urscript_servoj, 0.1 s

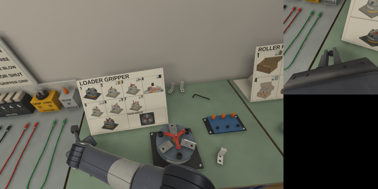R joints -63 69 36 -26 39 -143, 472 669 69, 52 41 -75, 64 -77 3, 17. Torso joints 524. Base. Camera 173 343 683, 69 4 -72, -4 -99 -10
servoj([-1.0957, 1.2124, 0.6236, -0.4503, 0.6780, -2.4908])
rq_move(216)
set_torso([0.524])
set_base([0.000, 0.000, 0.0000])

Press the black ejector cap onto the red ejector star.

servoj([-1.0745, 1.0743, 0.8374, -0.4923, 0.6419, -2.4470])
rq_move(234)
